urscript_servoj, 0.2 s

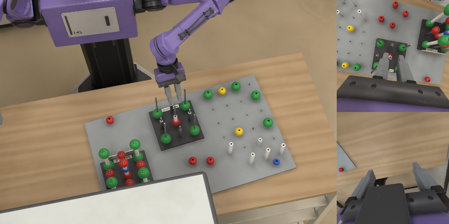R joints 155 -3 -23 77 42 -98 8, 528 -363 1089, 0 0 -100, 0 -100 0, 94. L joints 145 62 56 119 67 97 32, 495 268 1026, 42 7 -91, 17 -98 0, 23. Torso joints 649. Base. Camera 1349 203 2542, -47 2 -88, 12 99 -4
servoj([2.7138, -0.0515, -0.4063, 1.3391, 0.7337, -1.7126, 0.1374]) # right
rq_move(0) # right
servoj([2.5240, 1.0848, 0.9745, 2.0739, 1.1628, 1.6869, 0.5580]) # left
rq_move(193) # left
set_torso([0.649])
set_base([0.000, 0.000, 0.0000])

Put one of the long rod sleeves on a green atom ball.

servoj([2.7140, -0.0528, -0.4056, 1.3391, 0.7340, -1.7130, 0.1387]) # right
servoj([2.5168, 1.1193, 0.9355, 1.9930, 1.1400, 1.6736, 0.4821]) # left
rq_move(187) # left
set_base([0.000, 0.000, -0.0003])
